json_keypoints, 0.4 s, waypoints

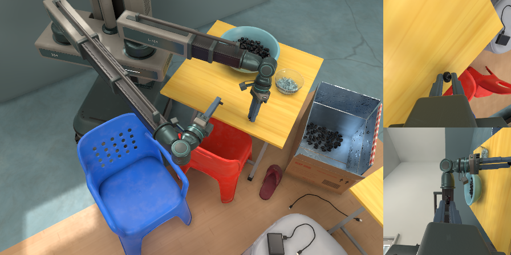R 346 573 808, -96 29 1, -3 -8 -100, 8. L 213 715 583, 34 -5 -94, 82 50 28, 17. Camera 1040 642 1693, -54 -12 -84, -25 97 2
{"right": {"points": [460.6, 537.9, 807.3, 346.2, 573.7, 822.2, 345.2, 571.4, 794.4]}, "left": {"points": [171.5, 720.2, 695.5, 227.8, 723.7, 588.1, 197.6, 705.4, 577.9]}}

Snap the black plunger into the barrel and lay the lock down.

{"right": {"points": [430.5, 552.6, 809.7, 315.9, 587.5, 822.2, 313.1, 578.7, 804.5]}, "left": {"points": [109.1, 652.8, 714.1, 192.3, 661.2, 626.3, 175.2, 634.3, 614.3]}}
